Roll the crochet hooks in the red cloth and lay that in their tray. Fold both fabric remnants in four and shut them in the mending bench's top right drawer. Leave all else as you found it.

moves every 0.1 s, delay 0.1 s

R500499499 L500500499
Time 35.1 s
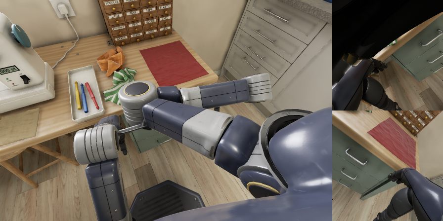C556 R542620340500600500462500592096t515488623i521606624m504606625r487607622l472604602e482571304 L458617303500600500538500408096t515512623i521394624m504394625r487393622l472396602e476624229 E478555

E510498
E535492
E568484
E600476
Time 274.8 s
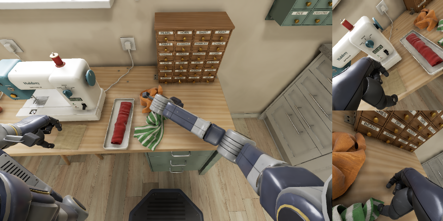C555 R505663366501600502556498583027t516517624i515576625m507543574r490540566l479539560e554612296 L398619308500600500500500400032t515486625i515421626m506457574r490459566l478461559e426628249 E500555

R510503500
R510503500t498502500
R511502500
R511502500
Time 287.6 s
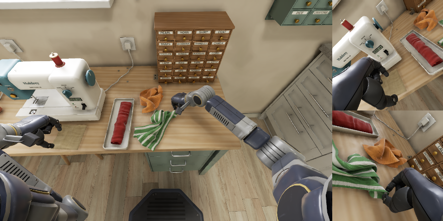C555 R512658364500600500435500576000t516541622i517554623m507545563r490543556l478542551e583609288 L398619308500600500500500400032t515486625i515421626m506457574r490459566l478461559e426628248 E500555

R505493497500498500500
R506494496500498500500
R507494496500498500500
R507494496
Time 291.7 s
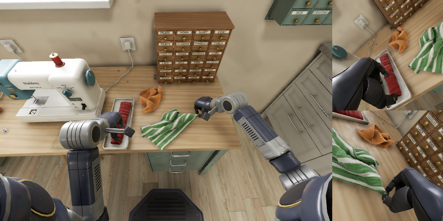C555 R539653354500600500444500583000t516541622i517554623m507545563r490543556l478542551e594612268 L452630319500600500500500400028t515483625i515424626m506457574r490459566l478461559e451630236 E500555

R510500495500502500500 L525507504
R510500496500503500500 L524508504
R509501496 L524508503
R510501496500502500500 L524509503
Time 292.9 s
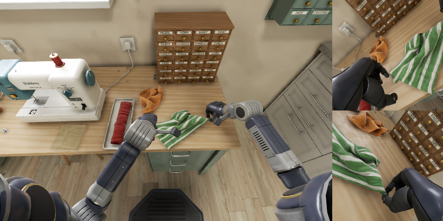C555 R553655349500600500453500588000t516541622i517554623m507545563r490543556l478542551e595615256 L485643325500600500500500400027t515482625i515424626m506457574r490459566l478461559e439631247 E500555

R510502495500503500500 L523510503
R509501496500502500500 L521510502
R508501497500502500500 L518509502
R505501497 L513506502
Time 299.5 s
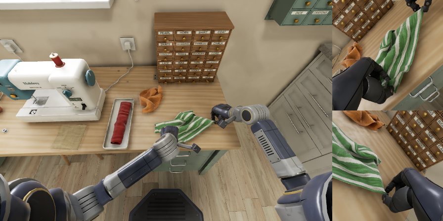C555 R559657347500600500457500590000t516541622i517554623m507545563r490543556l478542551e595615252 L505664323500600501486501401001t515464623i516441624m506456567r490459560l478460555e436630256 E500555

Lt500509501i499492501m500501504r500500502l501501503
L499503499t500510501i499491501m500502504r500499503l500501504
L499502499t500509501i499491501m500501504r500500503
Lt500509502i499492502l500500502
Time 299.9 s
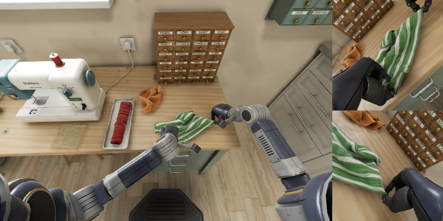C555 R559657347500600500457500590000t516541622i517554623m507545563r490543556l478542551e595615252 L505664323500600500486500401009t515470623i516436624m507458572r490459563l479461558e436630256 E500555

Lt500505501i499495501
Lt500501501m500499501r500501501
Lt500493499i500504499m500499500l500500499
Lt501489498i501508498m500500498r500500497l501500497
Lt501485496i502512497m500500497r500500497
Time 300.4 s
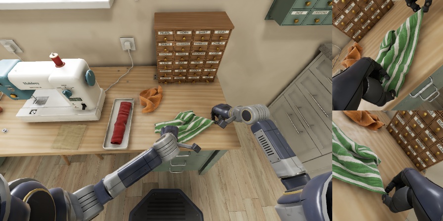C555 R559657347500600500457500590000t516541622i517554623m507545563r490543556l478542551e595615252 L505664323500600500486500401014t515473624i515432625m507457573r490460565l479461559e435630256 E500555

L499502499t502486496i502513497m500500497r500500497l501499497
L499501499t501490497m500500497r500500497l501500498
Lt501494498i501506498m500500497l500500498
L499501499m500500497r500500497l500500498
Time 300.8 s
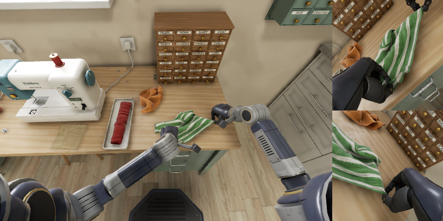C555 R559657347500600500457500590000t516541622i517554623m507545563r490543556l478542551e595615251 L505664323500600500486500401000t516460621i517444622m507457570r490460562l479460556e436630256 E500555

Lt500496499i500504499m500500497l500500498
L499502499t500499500i500501500m500500497r500499497l500499498
Lt500501501i500499501m500500497l500499498
Lt500500501i500500501m500499498
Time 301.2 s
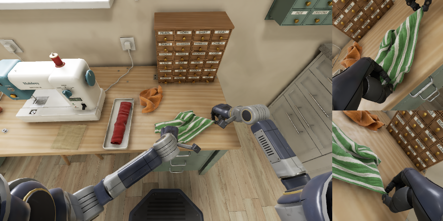C555 R559657347500600500457500590000t516541622i517554623m507545563r490543556l478542551e595615251 L505664323500600500486500401000t516460621i517444623m507457566r490460558l479460553e436630256 E500555

Lt500497500i500502500r499499499l500499499
L499502499t500494499i500505499m500499499
Lt501491497i501508497m500499499r499499499
Lr500499499
Lt501493498i501507498
Lt501494498i501506498
Lt501495499i501505499
L499502500t500496499i500504499
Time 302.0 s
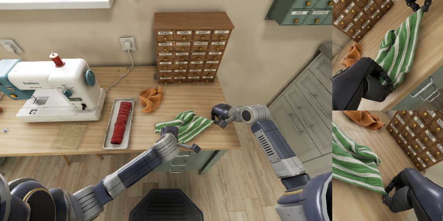C555 R559657347500600500457500590000t516541622i517554623m507545563r490543556l478542551e595615252 L505664323500600500486500401000t516460622i516444623m507455563r490458556l478459551e436630256 E500555

Lt500497499i500503499
L499502499t500498500i500501500
Lt500500501i500499500m500500501r500500501
Lt500499500i500501500m500500503r500500502l501501502
Lt501494498i501506498
Lt501489496i502512496m500500501l500500501
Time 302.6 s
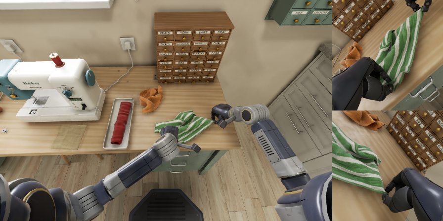C555 R559657347500600500457500590000t516541622i517554623m507545563r490543556l478542551e595615252 L505664323500600500486500401000t515459623i516443624m507455564r490458557l478459552e436630256 E500555

L499501499m500500499r500500499l500499499
Lt501488496i502512496m500500498r500499498
Lt501488495l500499498
Lt501487495i502513495
hold
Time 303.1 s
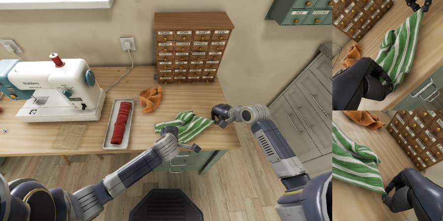C555 R559657347500600500457500590000t516541622i517554623m507545563r490543556l478542551e595615251 L505664323500600500486500401000t515459623i516444624m507455564r490457556l478458551e436630256 E500555

Lm499500499
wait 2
R499499500 L499500499
R499498500 L499499499
R500496499 L499497500
R500495498 L499494500
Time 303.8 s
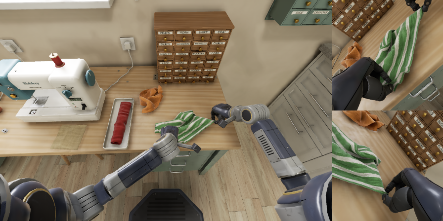C555 R559656347500600499457500590000t516541622i517554623m507545563r490543556l478542551e595615252 L505664323500600500486500401000t515459623i516444624m506455563r490457556l478458551e435630256 E500555

R499494498 L500491500
R499492498 L500490500
R500491498 L499489501
R500491498 L499488501
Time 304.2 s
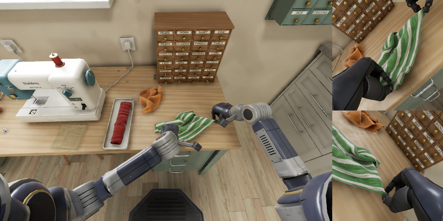C555 R559654347500600500457500590000t516541622i517554623m507545563r490543556l478542551e596615252 L505660323500600500486500401000t515459623i516444624m506455563r490457556l478458551e435629259 E500555

R500490498501501500500 L499487501501501499500
R499490497 L499486501501503499500
R500489496502500501500 L499485501501504500500
R501487495 L499484503502505500500
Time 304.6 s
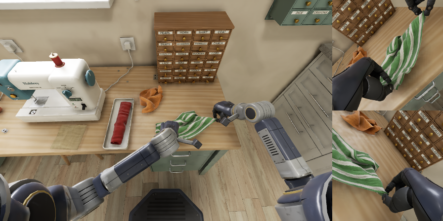C555 R559650346500600501458499591000t516541622i517554623m507545563r490543556l478542551e596614251 L505654324501600501483501401000t515459623i516444624m506455563r490457556l478458551e435629261 E500555

R501486494502500501500 L499483504502505499500
R501485493502500501500 L498482504502505499500
R501485492502500501500 L498481504502504500500e495496513
R501484492 L498480504502504500500e495494516
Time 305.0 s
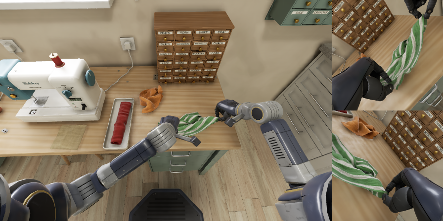C555 R559644344498600504458496591000t516541622i517554623m507545563r490543556l478542551e597614248 L505647326502600504476504403000t516459623i516444624m506455563r490457556l478458551e433628264 E500555

R502482492502500501500 L498478505502505499500e495494516
R502482491 L498478506502505499500
R502483491502501501500e505496495 L498479505502504500500
R502484492 L499481504501504500500
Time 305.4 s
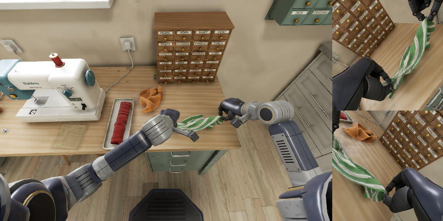C555 R560636340497600507458493591000t516541622i517554623m507545563r490543556l478542551e598613245 L505638329502600507470507405000t516459623i516444624m506455563r490457556l478458551e431625271 E500555

R501488494501500500500 L498486503501503499500
R500491496 L499490503
R500495497 L499494501
hold
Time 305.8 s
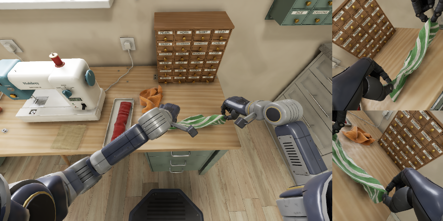C555 R561631338497600508459491591000t516541622i517554623m507545563r490543556l478542551e600612244 L504632331503600508466509406000t516459623i516444624m506455563r490457556l478458551e431623276 E500555

hold
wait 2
R499496499501500501500 L499496500501501500500
R500492499502500501500 L498492501502501500500
R500487500503500501500 L498487503503500499500
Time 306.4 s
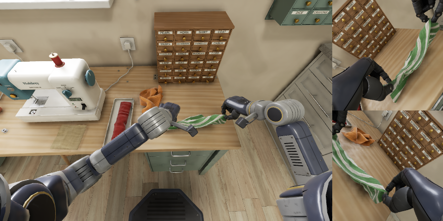C555 R561631338496600509459490591000t516541622i517554623m507545563r490543556l478542551e600612244 L504631331503600509466509407000t516459623i516444624m506455563r490457556l478458551e431623277 E500555

R500482500503500501500 L498483504503500499500
R500479500504500502500 L498479505504500499500
R501477500504500502500 L498476505505500498500
R501476501504500502500 L497475505505500498500
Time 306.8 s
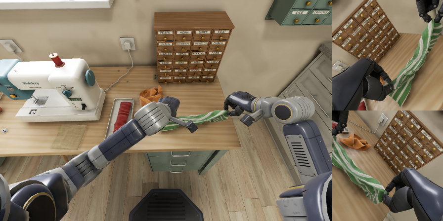C555 R562623339493599514459484590000t516541622i517554623m507545563r490543556l478542551e601611244 L504623333505599514466515407000t516459623i516444624m506455563r490457556l478458551e431621280 E500555

R501475501504499502500 L497475506505500498500e498490516
R500475501505499502500 L498475506504500499500e498489517
R500475501505500502500 L498475505504500499500e500489515
R501475501504500502500 L498475505505500498500e501491514
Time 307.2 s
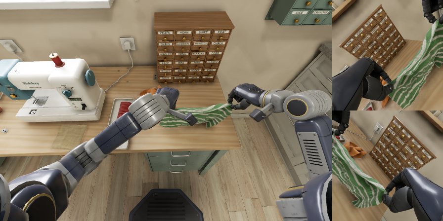C555 R562612340490597520459478588000t516541622i517554623m507545563r490543556l478542551e603608245 L503612337507598520466522408000t516459623i516444624m506455563r490457556l478458551e430617287 E500555

R501476501504500502500 L498475505505500498500e501491514
R501475501504500502500 L498476505504500499500e502489515
R500475501504500501500 L498475505503500499500e502487515
R500475502503500501500 L498475505503500499500e502487515
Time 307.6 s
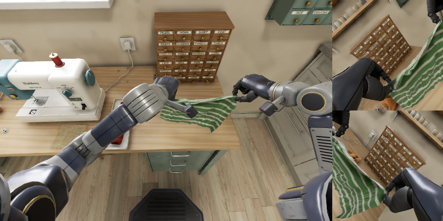C555 R563601341488596526460471587000t516541622i517554623m507545563r490543556l478542551e606605248 L503602339509596527467528410000t516459623i516444624m506455563r490457556l478458551e431613293 E500555

R501476502503500501500 L498475505503500499500e503487515
R501478502503500501500 L499478505503500499500e503488514
R500480501502500501500 L499481504503500499500
R500485501502500501500 L498485502
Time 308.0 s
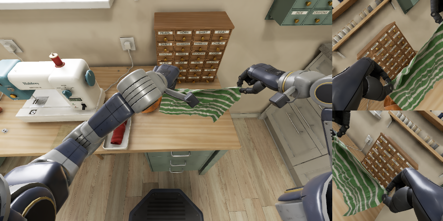C555 R563592342486594530460467586000t516541622i517554623m507545563r490543556l478542551e610600251 L503592342511594531467533411000t516459623i516444624m506455563r490457556l478458551e432607300 E500555

R500490500 L498489501501500499500
R499494499501500501500 L499495500
hold
hold
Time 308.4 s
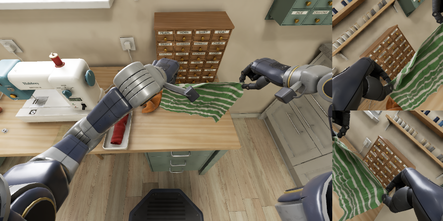C555 R563588343485594531460465585000t516541622i517554623m507545563r490543556l478542551e611598253 L502588343511594532468534412000t516459623i516444624m506455563r490457556l478458551e433605302 E500555

hold
hold
hold
hold
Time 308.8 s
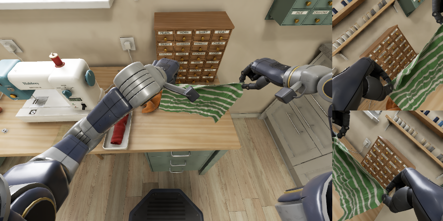C555 R563588343485594531460465585000t516541622i517554623m507545563r490543556l478542551e611598253 L502588343511594532468534412000t516459623i516444624m506455563r490457556l478458551e433605302 E500555

hold
hold
hold
hold
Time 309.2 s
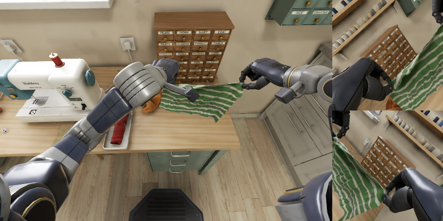C555 R563588343485594531460465585000t516541622i517554623m507545563r490543556l478542551e611598253 L502588343511594532468534412000t516459623i516444624m506455563r490457556l478458551e433605302 E500555

hold
hold
hold
hold
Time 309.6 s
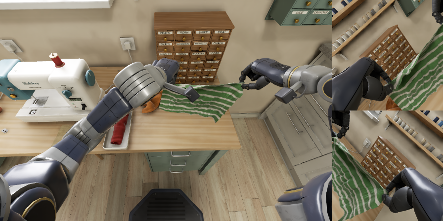C555 R563588343485594531460465585000t516541622i517554623m507545563r490543556l478542551e611598253 L502588343511594532468534412000t516459623i516444624m506455563r490457556l478458551e433605302 E500555

hold
hold
hold
hold
hold
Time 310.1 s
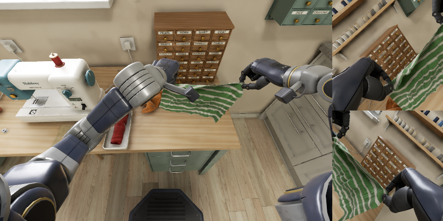C555 R563588343485594531460465585000t516541622i517554623m507545563r490543556l478542551e611598253 L502588343511594532468534412000t516459623i516444624m506455563r490457556l478458551e433605302 E500555

hold
hold
hold
R501500497 L500500496
R503502495 L502502493
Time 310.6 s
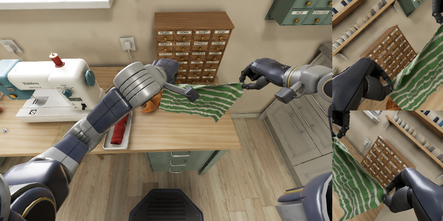C555 R563588343485594531460465585000t516541622i517554623m507545563r490543556l478542551e611598253 L502588343511594532468534412000t516459623i516444624m506455563r490457556l478458551e433605302 E500555

R504504493499500499500 L505504489
R505505492 L506505486
R507508491e497503488 L507508485499500500500
R508510491499500499500 L507510485
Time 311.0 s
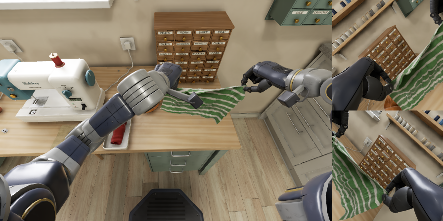C555 R566590341486594531460466585000t516541622i517554623m507545563r490543556l478542551e610600250 L505590339512594532467534412000t516459623i516444624m506455563r490457556l478458551e435606301 E500555

R507510492 L507510486499500501500
R506511493499500499500 L506511488
R505512495498500500500 L505512491499501500500
R505512496 L505512493499501500500
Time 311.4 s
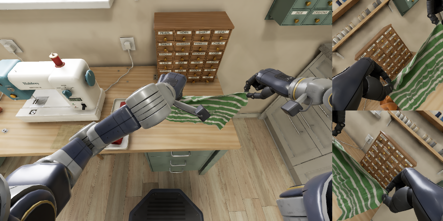C555 R569595338487595529460468586000t516541622i517554623m507545563r490543556l478542551e608603244 L508595334511595531467533411000t516459623i516444624m506455563r490457556l478458551e437608299 E500555

R504513498499500499500 L504513496499500500500
R504514499 L503515498e496506493
R503516501 L502517500
R502518502 L502518500
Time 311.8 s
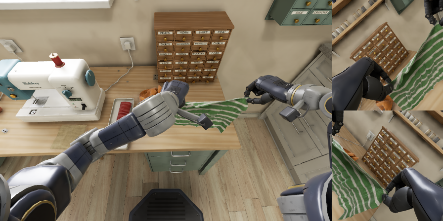C555 R571601337487595528460469586000t516541622i517554623m507545563r490543556l478542551e605606241 L510601332511595529467531411000t516459623i516444624m506455563r490457556l478458551e436612296 E500555

R501518503 L501518501
R501516504 L501517501
R501513504 L501513502
R501510505 L500510504
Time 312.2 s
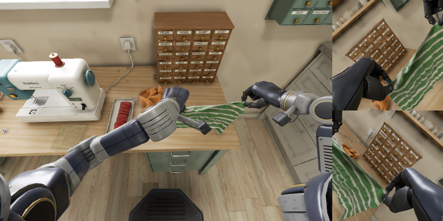C555 R573609339487595528460469586000t516541622i517554623m507545563r490543556l478542551e600611239 L511609333511595529467531411000t516459623i516444624m506455563r490457556l478458551e434616290 E500555

R500507507500501499500e502498503 L500508506499500500500
R499506509499501499500 L500506508
R499504511499501500500 L499504511
R500504512 L499504514500500500500
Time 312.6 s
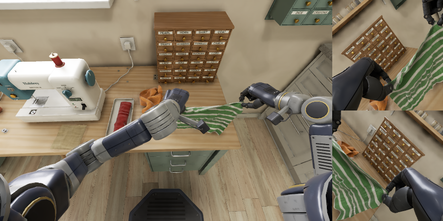C555 R573613342488596527460470587000t516541622i517554623m507545563r490543556l478542551e600611241 L512613335511595528467530411000t516459623i516444624m506455563r490457556l478458551e433617289 E500555

R500504513500501499500 L500504516499500501500
R500503515500501499500 L500504517
R499503516499501500500 L500503518e497494508
R499503516499501500500 L499503519499500500500
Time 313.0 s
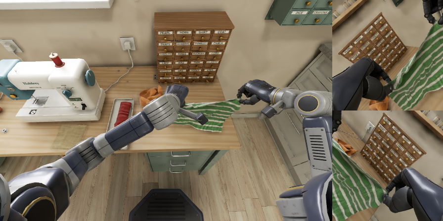C555 R573615348489596526461471588000t516541622i517554623m507545563r490543556l478542551e602610246 L512615343510596527467529410000t516459623i516444624m506455563r490457556l478458551e433616290 E500555

R499502516 L499503520
R499502516500501499500 L500502520
R499503516 L500503520
R500503517500501499500 L499503520500500500500
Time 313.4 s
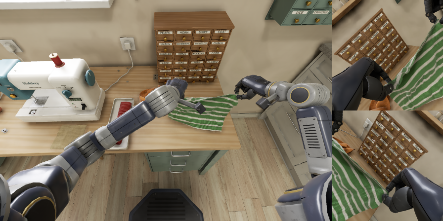C555 R573616356489596525462473589000t516541622i517554623m507545563r490543556l478542551e604608252 L512616351509596526466528410000t516459623i516444624m506455563r490457556l478458551e433613294 E500555

R500503517499502500500 L499504519499500500500
R499504515 L499504518
R499505514e502494512 L499504518
R499505514500501499500 L499505516500500500500
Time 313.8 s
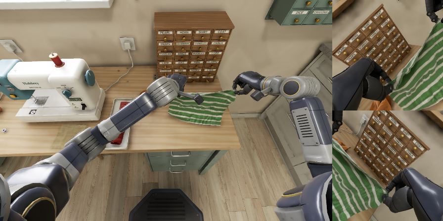C555 R574618363490597524464474590000t516541622i517554623m507545563r490543556l478542551e604606259 L512618360509596525466526410000t516459623i516444624m506455563r490457556l478458551e433611296 E500555

R499505513 L499506515
R499505513 L499506515
R499506513 L499506515e500494506
R499507513501501500500 L499506515
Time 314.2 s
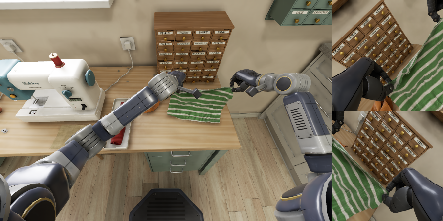C555 R574621370491597523464475590000t516541622i517554623m507545563r490543556l478542551e604604263 L512621368509597524466526410000t516459623i516444624m506455563r490457556l478458551e434609298 E500555

R499507513 L498507515
R499506513 L499507514
R499506513 L499507514
R499507513500501500500 L499507514
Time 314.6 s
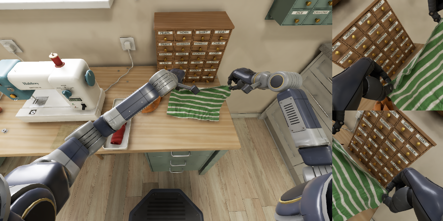C555 R574625376491597524465474590000t516541622i517554623m507545563r490543556l478542551e603604268 L512625375509597524466526410000t516459623i516444624m506455563r490457556l478458551e434607300 E500555

R499508513 L499508514
R499508513 L499508514
R499508513501501499500 L499508514
R499508512 L499508514
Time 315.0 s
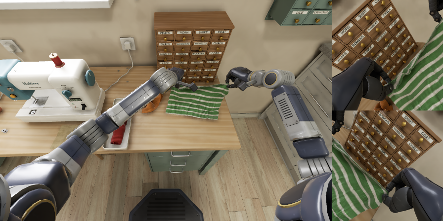C555 R574628382491597524466475591000t516541622i517554623m507545563r490543556l478542551e602603272 L512628381509597524466526410000t516459623i516444624m506455563r490457556l478458551e436606301 E500555

R499507511 L499507513
R499506509500501500500 L499506511
R499504507 L499505508
R500502505 L499503504
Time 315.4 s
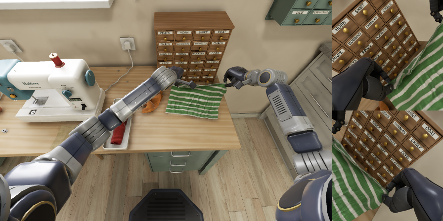C555 R573632387492597524467475591000t516541622i517554623m507545563r490543556l478542551e600602276 L512632387509597524466526410000t516459623i516444624m506455563r490457556l478458551e438604303 E500555

L499501501
hold
L499499499
hold
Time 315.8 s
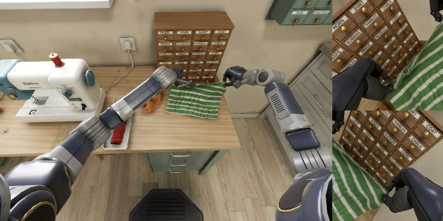C555 R574633389492597524467475591000t516541622i517554623m507545563r490543556l478542551e600602277 L512633389509597525466526410000t516459623i516444624m506455563r490457556l478458551e438604303 E500555

hold
R498501498 L498501499
R497502497 L498503499
R496503495e501500499 L496505499499501500500
R495504494499501500500 L495507499
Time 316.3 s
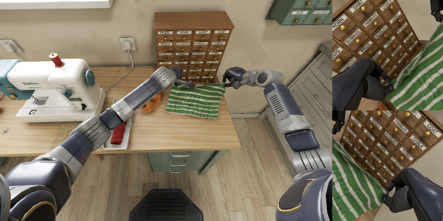C555 R573634388492597524467475591000t516541622i517554623m507545563r490543556l478542551e599603277 L512634389509597524466526410000t516459623i516444624m506455563r490457556l478458551e438604303 E500555

R494505492 L495509498499501501500
R493506491499501500500 L495509498499502501500
R494507491498501499500 L494509499499502500500
R494506491 L494509498498501500500e495499500
